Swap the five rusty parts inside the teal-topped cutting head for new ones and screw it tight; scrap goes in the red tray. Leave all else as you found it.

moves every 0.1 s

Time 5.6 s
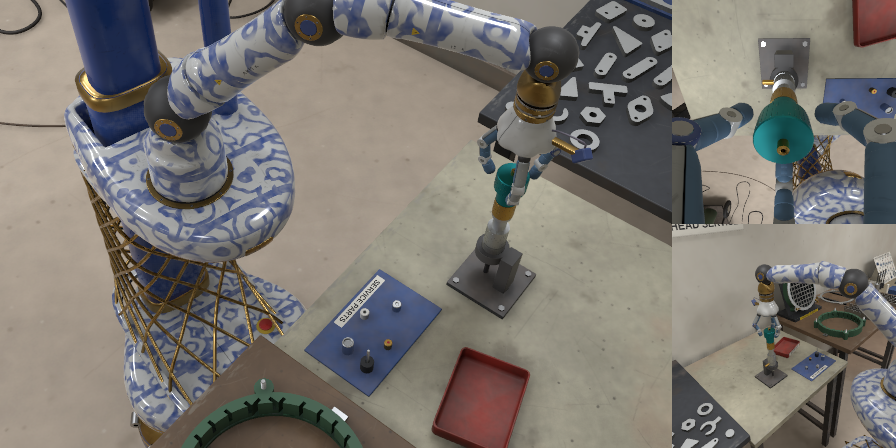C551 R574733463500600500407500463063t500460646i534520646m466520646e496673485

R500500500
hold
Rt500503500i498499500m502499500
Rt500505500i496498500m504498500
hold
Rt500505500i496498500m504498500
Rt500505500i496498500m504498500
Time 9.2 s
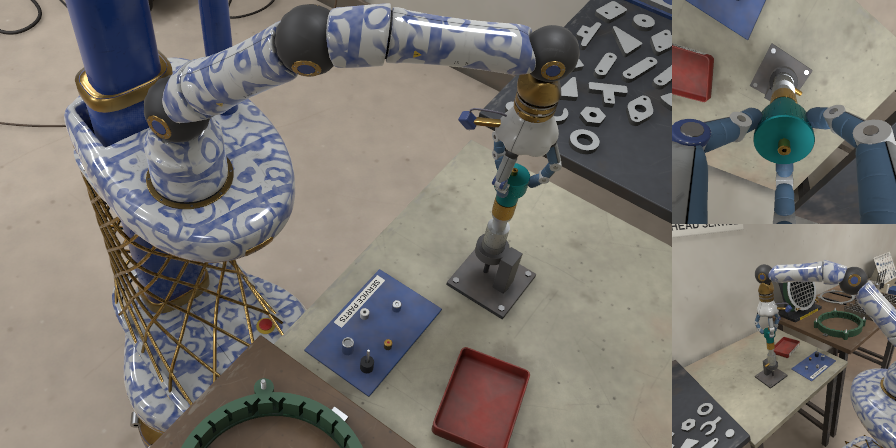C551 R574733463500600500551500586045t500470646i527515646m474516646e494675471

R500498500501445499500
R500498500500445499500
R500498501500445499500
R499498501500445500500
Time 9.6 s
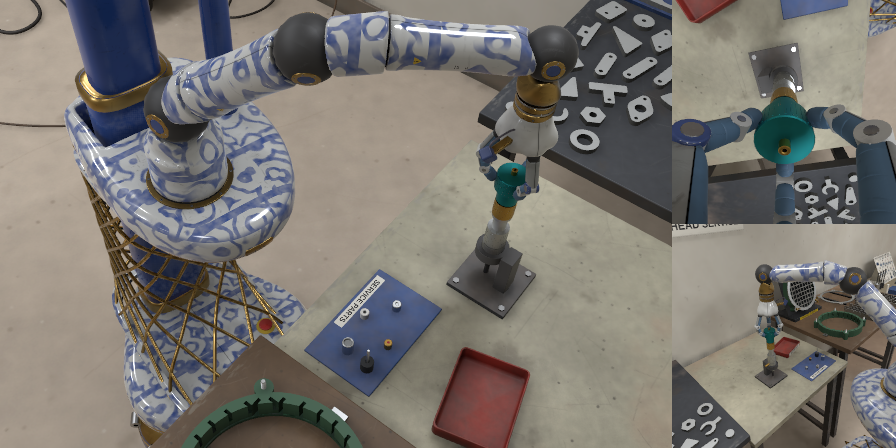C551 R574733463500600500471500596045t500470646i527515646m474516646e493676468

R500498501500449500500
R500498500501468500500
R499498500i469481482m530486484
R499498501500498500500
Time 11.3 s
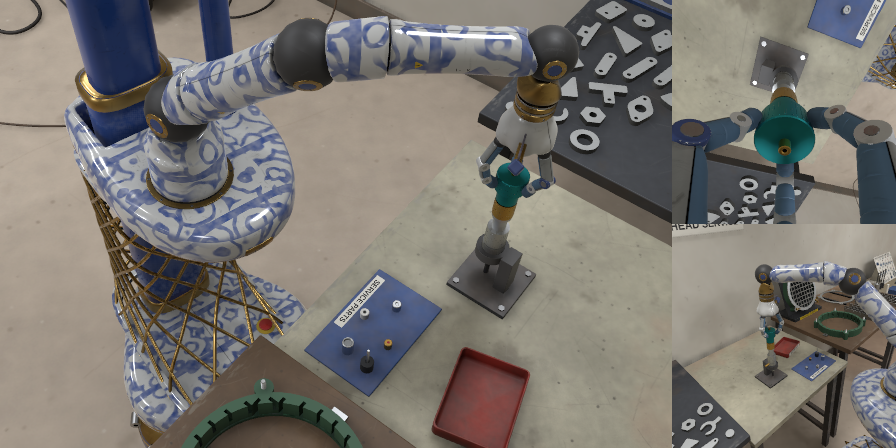C551 R574733463500600500436500577046t500469646i527516646m474516646e493677466

Ri501500500m499500500
R499498500500501500500t500499500i501500500m499501500
R500499500500502500500t500499499i501501499m499501499
R500499501500507500500t500498499i502501499m498502499
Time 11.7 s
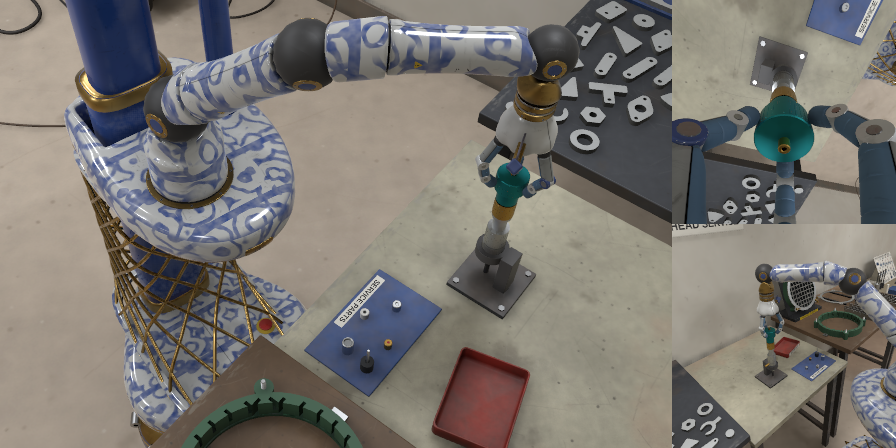C551 R574733463500600500439500579051t500466646i529517646m472518646e493677466

R500500500500526500500t500497500i503502500
R500500500500545500500i502501500m498501500
R499500500500553501500i502501500m498500500
R499500500500554501500t500499500
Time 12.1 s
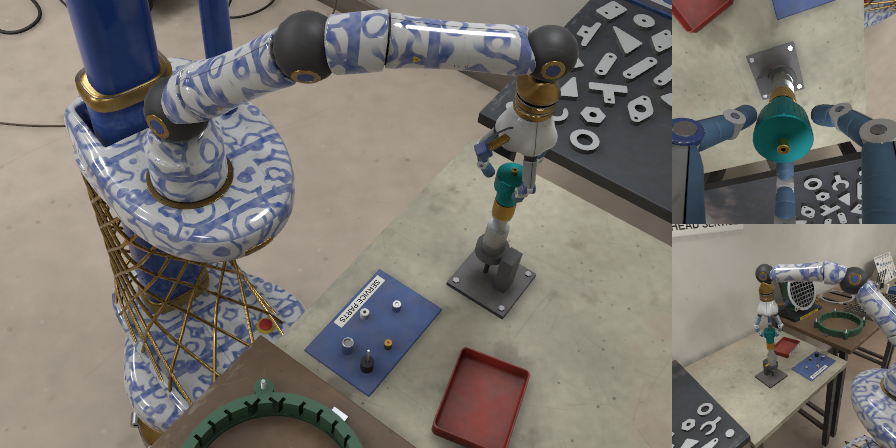C551 R574733463500600500501500600056t500464646i532518646m470519646e493675469

R500500500500555501500t500499500m498500500
R500500500500555501500m498500500
R500499499499555501500m499500501
R500499500499554501500m499500501
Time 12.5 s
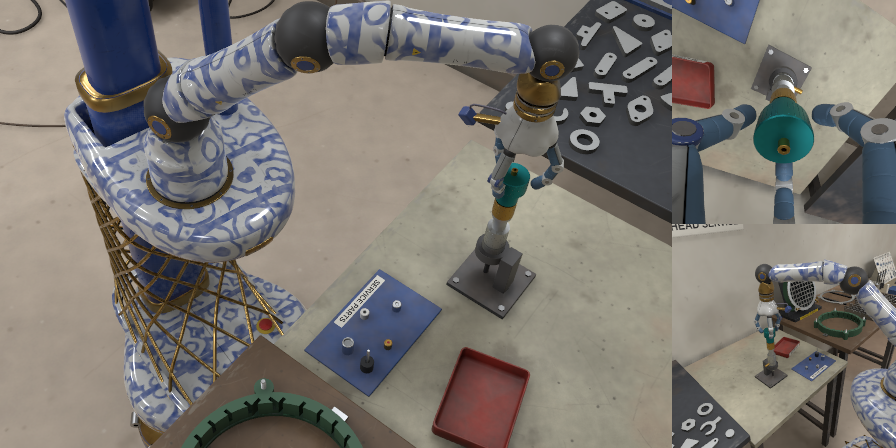C551 R574733463500600500575500567058t500463646i532518646m468519646e494674472

R500500500500554500500
R500500500500555500500
R499500500500555501500
R500500500500554501500
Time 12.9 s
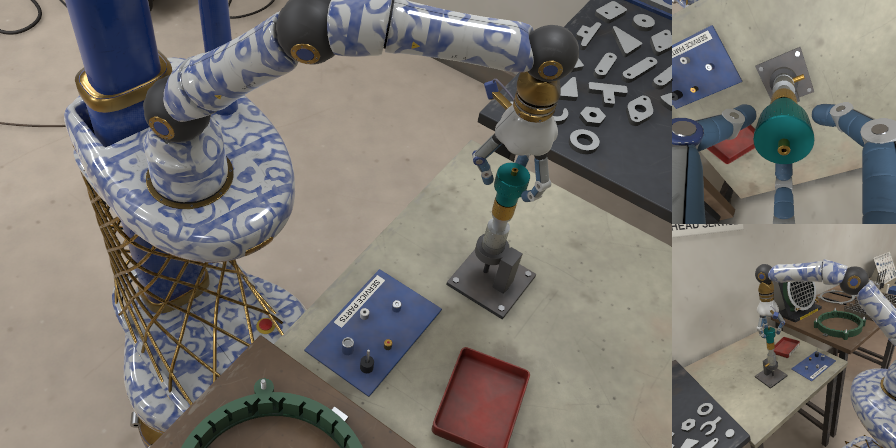C551 R574733463500600500600500490058t500463646i532518646m467519647e494673476

R500500499500554500500
R500500499500555500500
R500499500500555501500
R500500500500554501500
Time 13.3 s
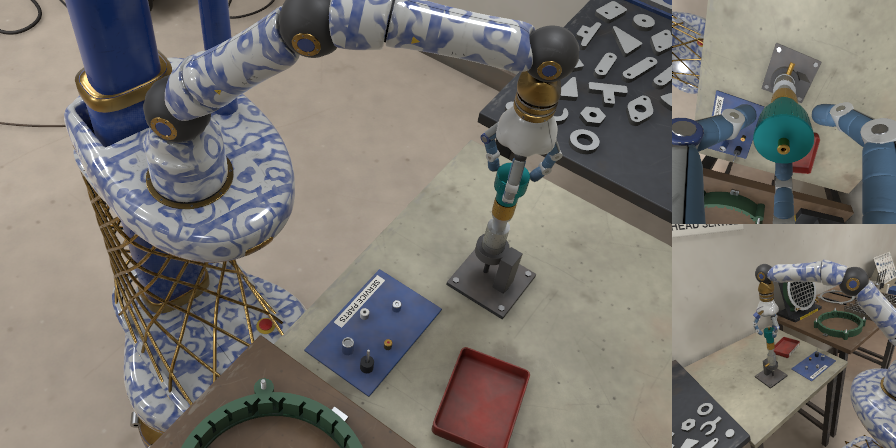C551 R574733463500600500568500426058t500463646i532518646m467519647e495673479

R499500500499554501500
R499500500499555501500
R500500500500555500500
R500500500500554500500
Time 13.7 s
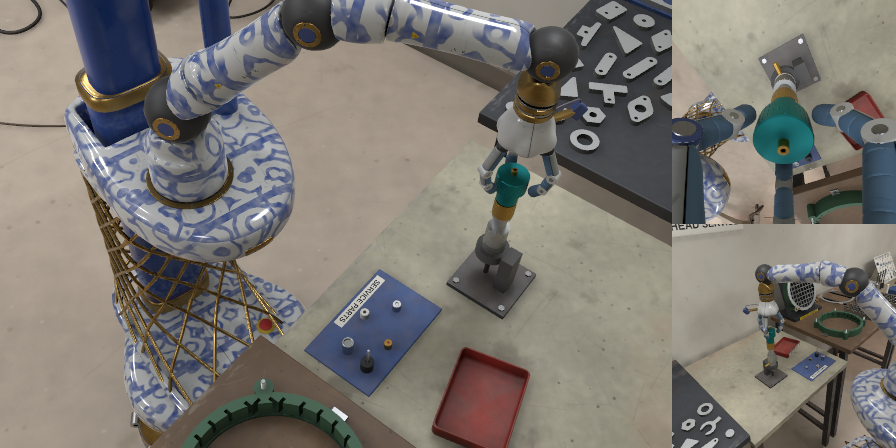C551 R574733463500600500481500402058t500463646i532518646m467519647e495672482

R500499500500554501500
R500500500499555501500
R500500499499555501500
R500500500500551500500
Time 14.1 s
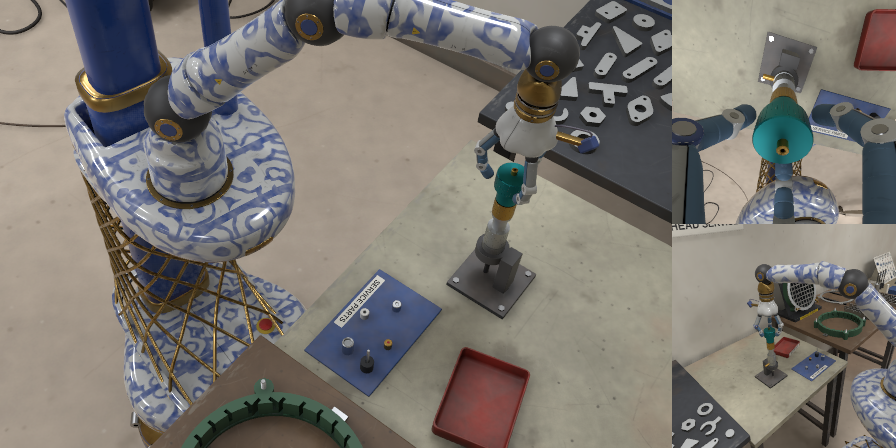C551 R574733463500600500415500447058t500463646i532518646m467519647e497673485

R500500500500531500500
R499499500500511500500
hold
R500500500
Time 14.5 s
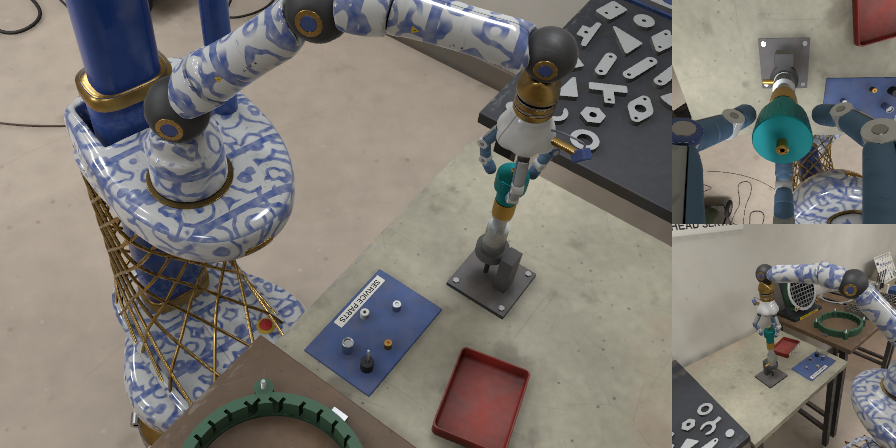C551 R574733463500600500407500464058t500463646i532518646m467519647e496673486

Rt500502501i498499501m503499500
Rt500504501i496498501m505498500
Rt500504500i496498500m505497500
Rt500506500i495497500m504497500
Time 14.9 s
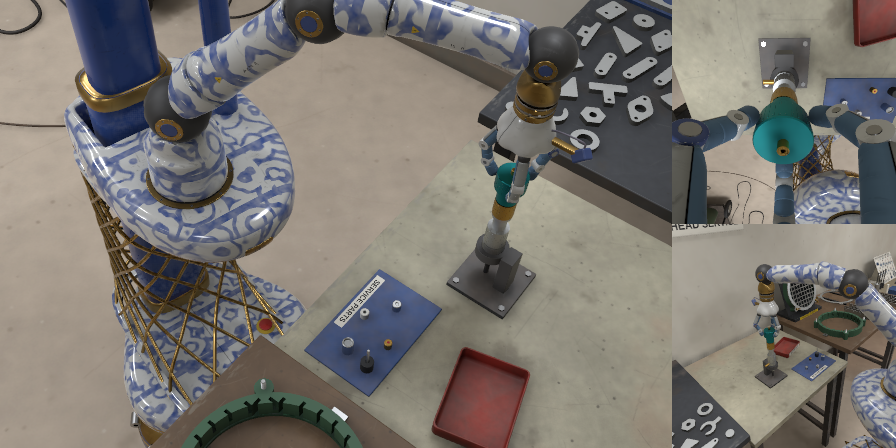C551 R574733463500600500407500464051t500467647i529517647m471517647e497673486

Rt500506500i495497500m504497500
Rt500501500m500499500
Rt500505498i495497498m506496498
Rt500513495i486492494m515491494
Rt500520492i477487489m524486489
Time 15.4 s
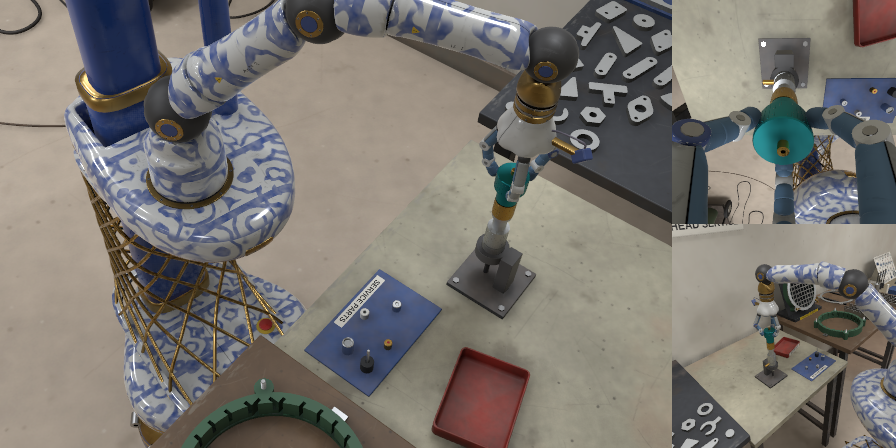C551 R574733463500600500407500464046t500469647i526515646m473516646e497673486

Rt500521492i476486488m525485488
R500499500500496500500
R500498500500477500500
R499498500500456499500
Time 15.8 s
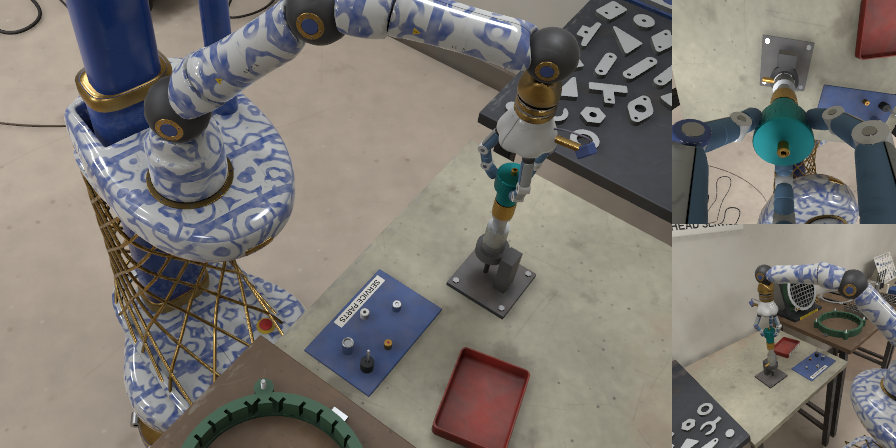C551 R574733463500600500418500442044t500470646i525515646m473515646e497673486

R499498500500446499500
R499498500500445499500
R499498500500445500500
R499498500501445500500
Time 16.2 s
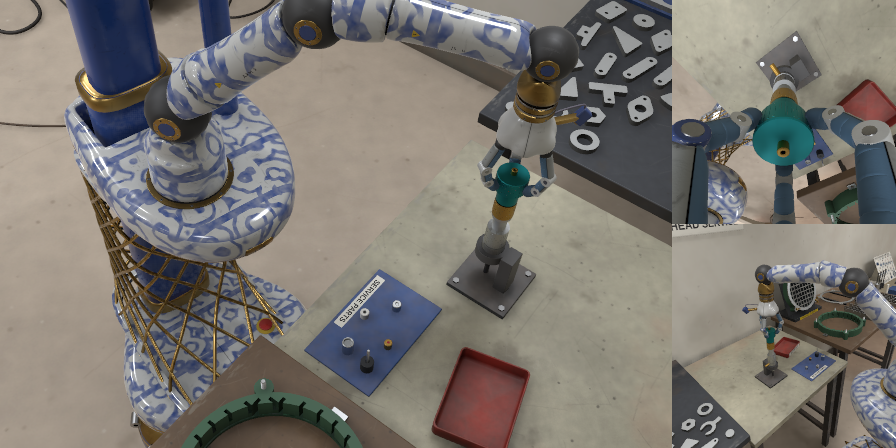C551 R574733463500600500488499401044t500470646i526515646m474515646e496672483

R499498500501445499500
R499498500501445499500
R499498500500444499500
R499498500500445499500
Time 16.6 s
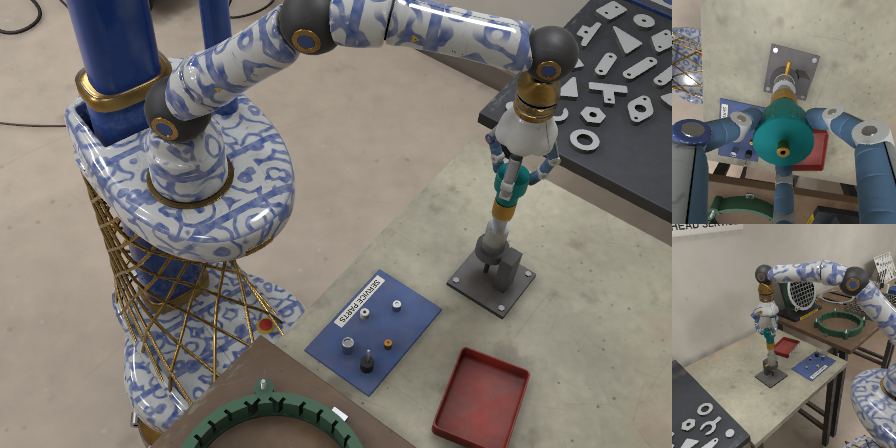C551 R574733463500600500558500418044t500470646i526515646m474515646e495672480

R499497500500445500500
R499497500501445500500
R499497500501445500500
R499497500500445499500
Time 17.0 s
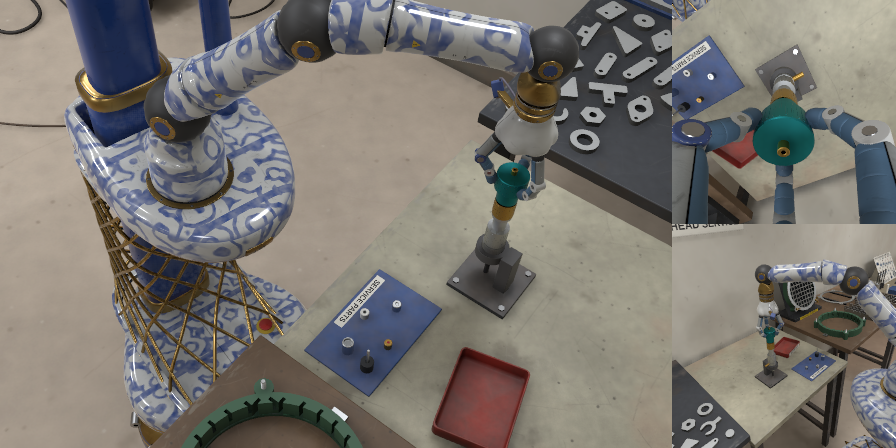C551 R574733463500600500600500498044t500470646i526515646m474516646e494673477

R500497500500445499500e498502489
R500497500501445500500
R500497500501444500500
R499497500501445499500
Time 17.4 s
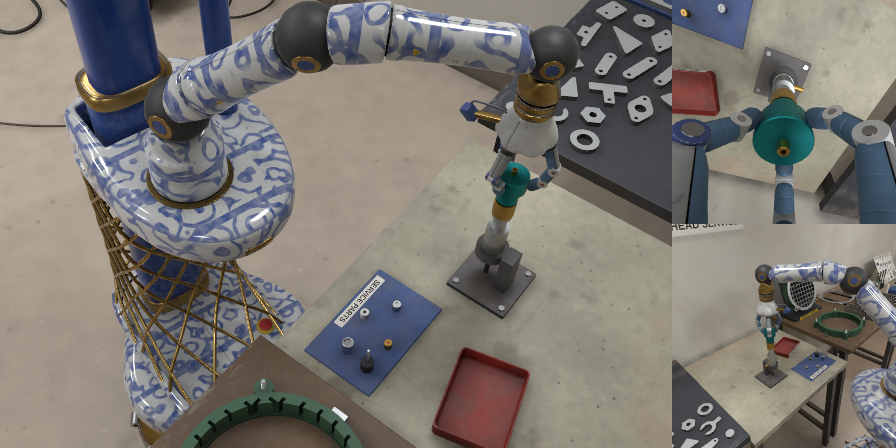C551 R574733463500600500568500573044t500469646i526515646m474515646e494674472

R499497500500445499500
R500497500500445499500
R500497500500445500500
R500497500500445500500
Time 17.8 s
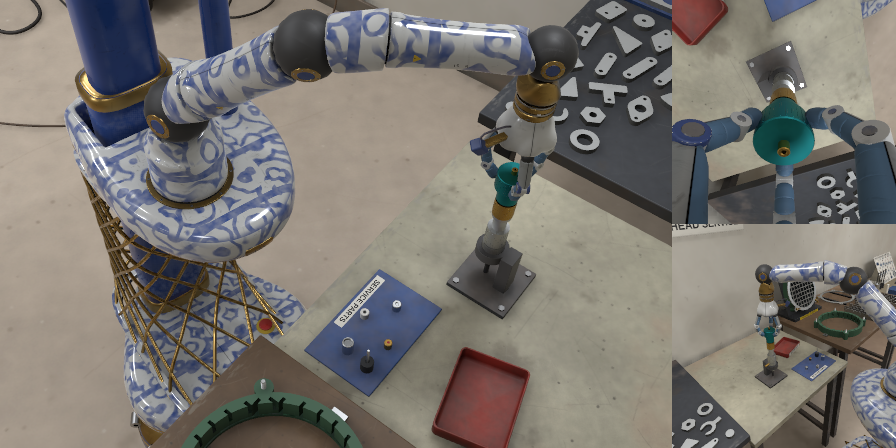C551 R574733463500600500491500600044t500470646i526515646m474516646e493675469

R500497500501445499500
R500497500501448499500
R500497501500468500500
R500497501500489500500
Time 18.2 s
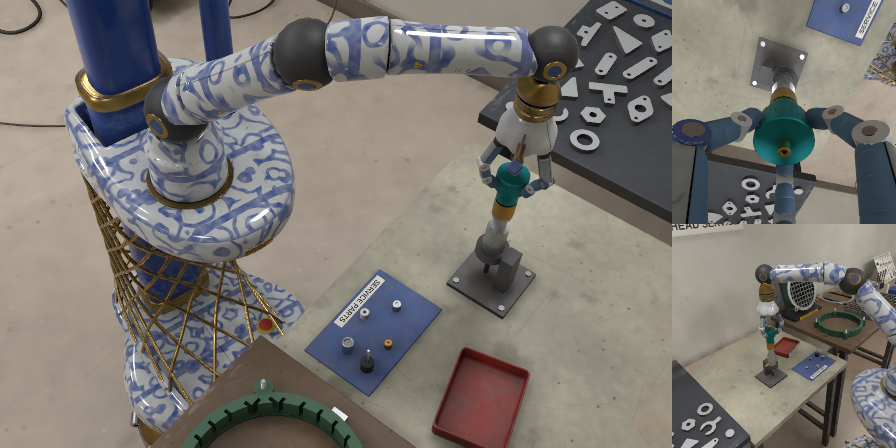C551 R574733463500600500437500578044t500470646i526515646m474516646e493677466

hold
hold
R500499500500500500500
hold
hold
Rm523484488
R500500500
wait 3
R500499500t500518493i477487489m522485489
R500498500t500509497i489494496m511492496
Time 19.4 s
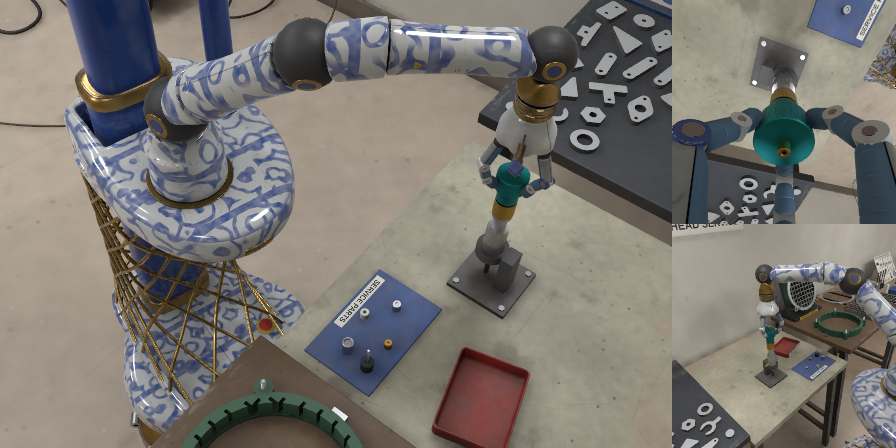C551 R574733463500600500436500577044t500470646i526515646m474516646e493677466

R500497501500501500500t500499500i500500501m500500501
R500497501i501500500m499500500
R500497501500501500500t500499500i501501500m499500500
R500498500500502500500t500499500i501501499m499501499
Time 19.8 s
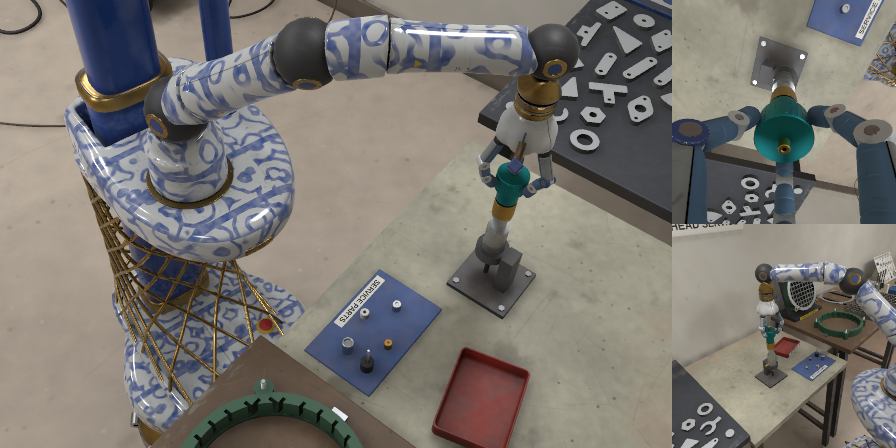C551 R574732463500600500437500578050t500467647i529516647m472517647e493677467

R500499500500507500500t500498499i501501499m497501499
R500500500500526500500t500495499i504503499m496502499
R499500500500545500500t500496500i505503500
R499500500500553501500i503502500
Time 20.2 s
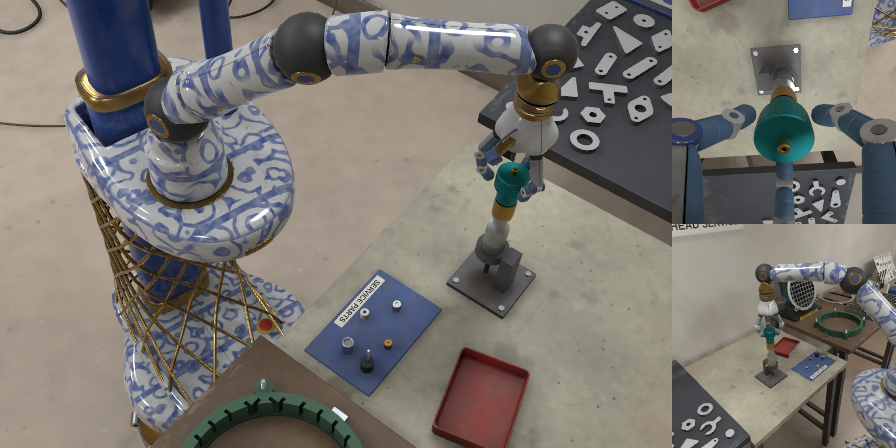C551 R574732463500600500480500598058t500463646i532519646m469519646e493675468

R500500500500554501500
R500500500500555501500
R500500500500555500500
R500500500500554500500
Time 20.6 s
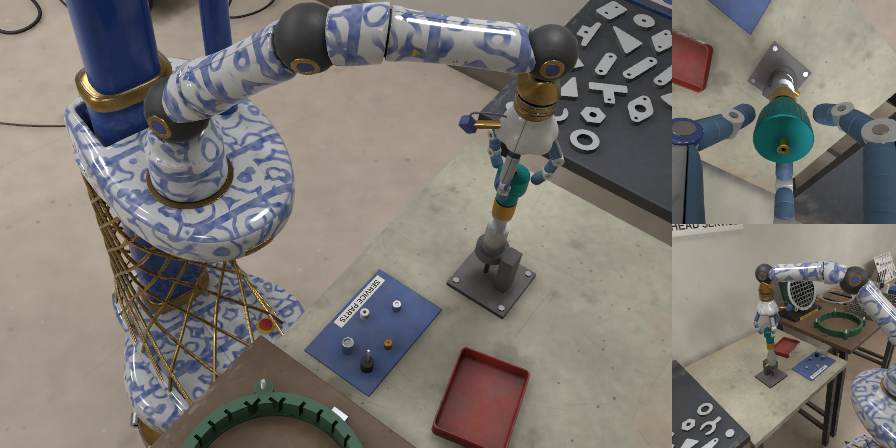C551 R574733463500600500559500581059t500462647i533519646m468519646e493674472

R500499500500554501500
R499499500500555501500
R499500499500555501500
R500500500500555501500
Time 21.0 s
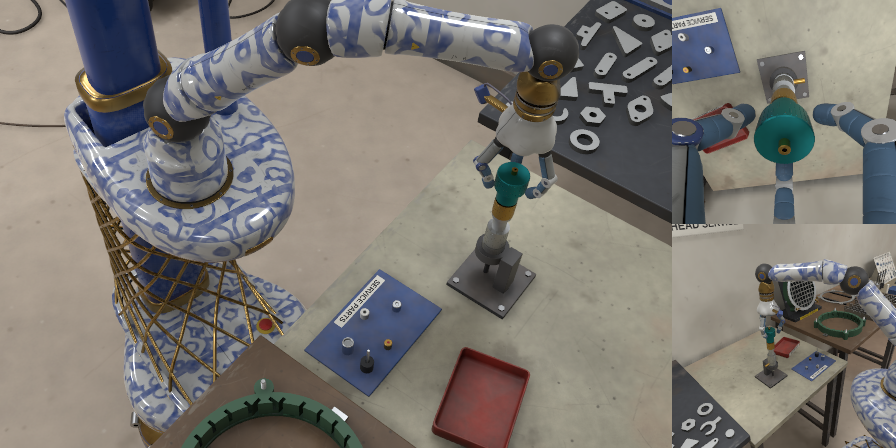C551 R574732463500600500599500511059t500462647i533519646m468519646e494673475

R500500500500555501500
R500500500499554500500
R500500500499554500500
R500500500500555501500
